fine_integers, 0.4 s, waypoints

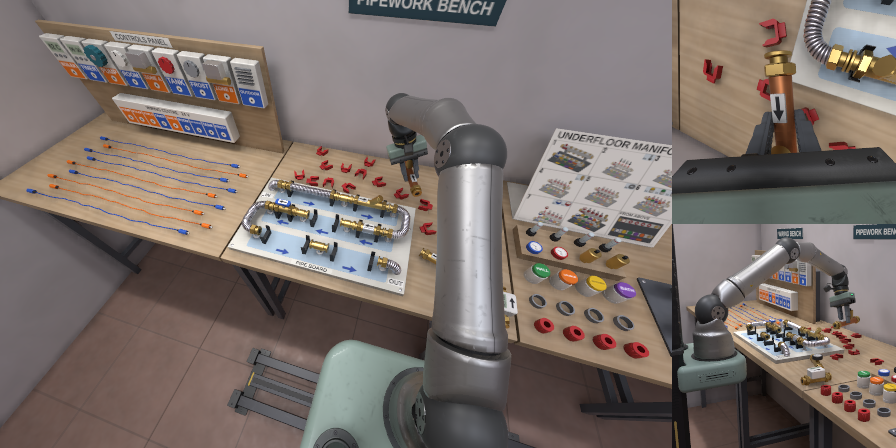R 666 103 132, -8 -36 -93, -34 89 -31, 25. Base. Camera 3 170 708, 57 16 -81, 27 -96 0
66636,10290,13206,4915,-29138,5247,2485,0,0,0

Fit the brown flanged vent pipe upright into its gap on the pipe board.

58840,19881,14364,-1807,-28797,4423,17,0,0,0
